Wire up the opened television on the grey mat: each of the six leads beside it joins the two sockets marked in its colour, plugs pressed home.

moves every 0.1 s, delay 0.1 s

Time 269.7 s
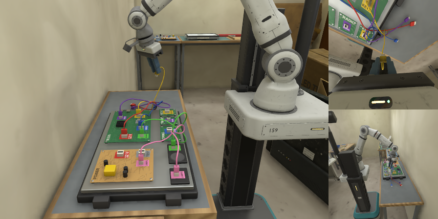C525 R492570498527593526430500571019e552465468

R513508479514465492500
R514512478514466495500
R513518477514468497500
R513527479512473498500
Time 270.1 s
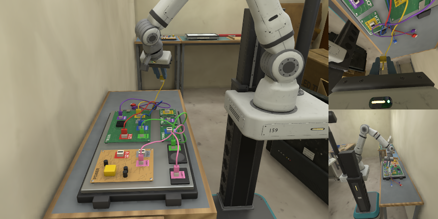C525 R497574489515581557404500526019e556463457

R511534481508480499500
R508534487504490500500
R504529493501497500500
R502521497
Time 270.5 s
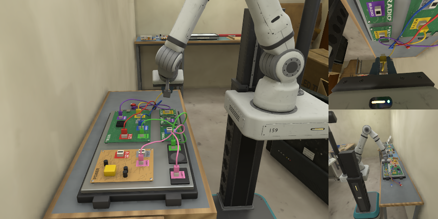C525 R502587481497572570400500496019e551466449

R501514499
R500507500
hold
R500501501
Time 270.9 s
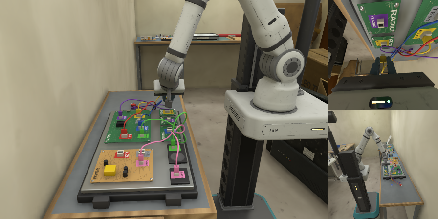C525 R502594480497572570400500496019e546469448

hold
R500500500
hold
R499499499
R496500496
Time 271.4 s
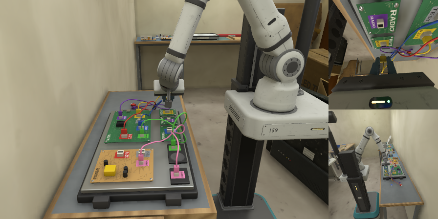C525 R502594480497572569400500496019e546469448

R492502493
R488505492
R487508492
R489512494
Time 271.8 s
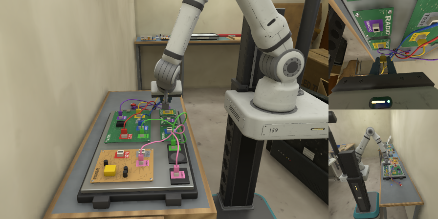C525 R499595478497572569400500496019e543471446

R493514497501500500500
R497512502
R499508506
R500504511
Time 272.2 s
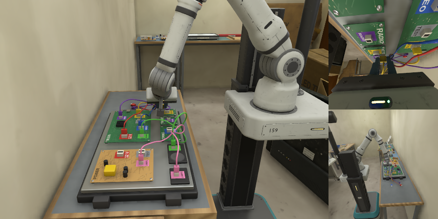C525 R496600476498571570400500496019e538476444

R500501514
R499500515
R499499515
R499499511
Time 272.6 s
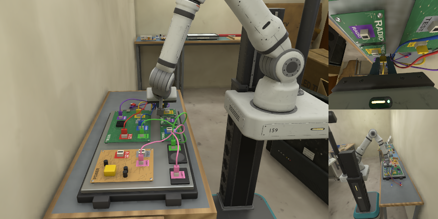C525 R496601482497571570400500496019e537476448

R500498506
R503494500
R506490496
R510487493
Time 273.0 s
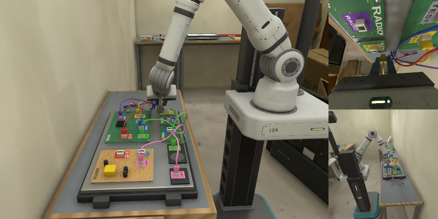C525 R496600485497571570400500496019e538475450

R512486491
R512488492
R508491494
R504495496
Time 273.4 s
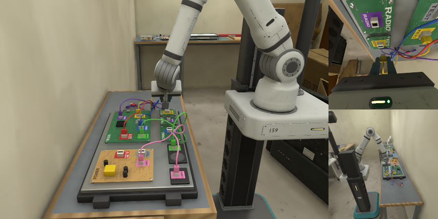C525 R500595482497571570400500496019e544470448

R502498498
hold
hold
hold
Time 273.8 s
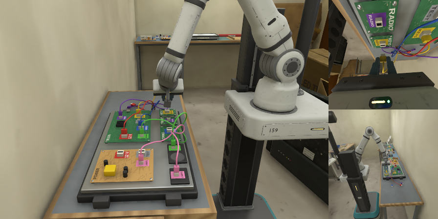C525 R502593480497571570400500496019e545469448

hold
hold
R500503499
R500507498
